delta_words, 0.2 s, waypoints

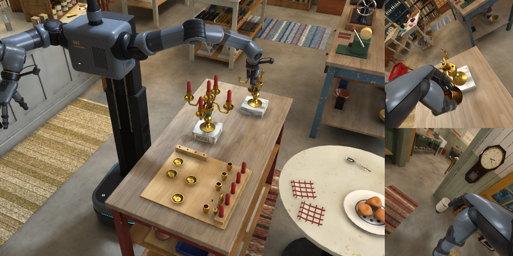R -666 781 1030, 0 100 0, -35 0 -94, 96, tips 17 -13 122, 29 106 123, 6 107 125, -18 107 121. L 321 965 1546, -1 97 -24, -15 -24 -96, 26, tips 16 -26 124, 25 -68 124, 6 -69 124, -14 -43 56. Base. Camera 1205, 0 63 78, 100 0 0

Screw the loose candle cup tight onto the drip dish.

R right 0 tipaway 0t500500500 L left 1 away 1 tipnear 1 ccw 26 tipright 1 open 9t501505500i500495500m500496500r500501505 B500500500
